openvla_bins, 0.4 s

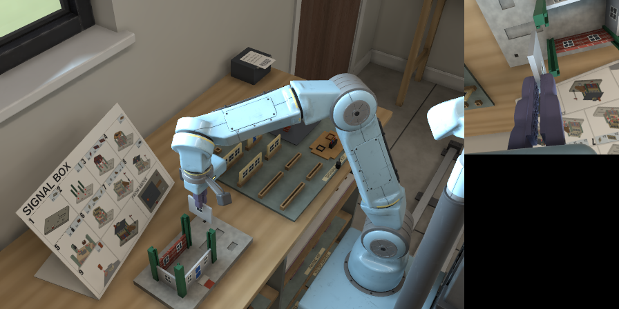R -74 109 1131, 1 73 68, -61 55 -58, 4. Base. Camera 1062, 0 -73 -68

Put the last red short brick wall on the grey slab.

122 136 128 127 124 123 0 128 128 128
